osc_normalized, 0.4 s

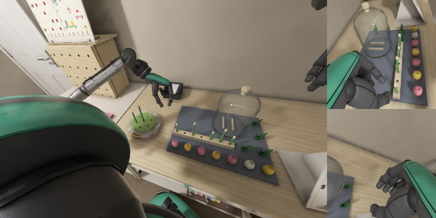R 565 -54 317, 0 0 -100, 100 0 0, 30, tips 15 24 125, 21 69 126, 4 70 125, -12 70 122, -28 72 109. L 370 305 196, -27 -33 -91, -76 65 -1, 8, tips 15 -31 124, 16 -63 126, 6 -44 74, -10 -40 66, -22 -39 59. Base. Head 42 38. Camera 126 58 501, 49 53 -69, 66 -74 -10

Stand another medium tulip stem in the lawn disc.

[0.000, 0.000, 0.000, 0.000, 0.000, 0.000, 0.38, 0.000, 0.000, 0.000, 0.000, 0.000, 0.000, 0.000, 0.000, 0.000, 0.000, 0.000, 0.000, 0.000, 0.000, 0.000, 0.140, -0.260, -0.056, -0.011, 0.033, -0.206, 0.84, 0.000, 0.000, 0.000, 0.000, 0.000, 0.000, 0.000, 0.000, 0.000, 0.000, 0.000, 0.000, 0.000, 0.000, 0.000, 0.000, 0.000, 0.000, 0.000, 0.000]
